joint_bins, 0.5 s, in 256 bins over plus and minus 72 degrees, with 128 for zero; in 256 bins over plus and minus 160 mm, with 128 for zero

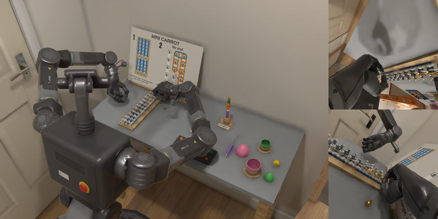R joints 79 16 -66 64 117 -54 -62, 595 76 25, 2 47 -88, 4 88 47, 0, tips 18 42 107, 19 52 108, 7 45 63, -10 43 56, -22 42 51. L joints -56 135 47 83 153 -81 107, 479 187 61, -25 -93 -28, 38 -36 85, 1, tips 18 -35 106, 18 -59 108, 6 -43 74, -10 -40 66, -22 -39 59. Torso joints 168. Base. Camera -419 -680 1132, 59 42 -69, 54 -84 -5

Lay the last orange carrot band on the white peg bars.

131 127 125 128 125 127 133 20 128 117 130 127 141 130 128 127 135 129 126 136 128 126 133 128 128 128 128 128 128 128 3 128 128 128 128 128 128 128 128 128 128 128 128 128 128 128 128 128 128 128
